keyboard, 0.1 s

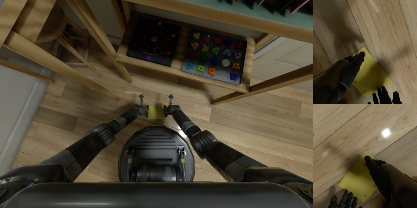R 7 899 88, -85 52 0, 52 85 0, 29, tips 55 104 74, 26 141 101, 4 155 100, -17 145 97, -40 122 85. L -8 899 88, 85 52 0, 52 -85 0, 29, tips 56 -104 74, 26 -141 100, 4 -154 101, -18 -145 97, -40 -122 85. Base. Head 0 52. Camera 989, 0 99 16, 100 0 0

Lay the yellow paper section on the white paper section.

R> d1 r1 j1 x3 L> a1 r1 l1 x2
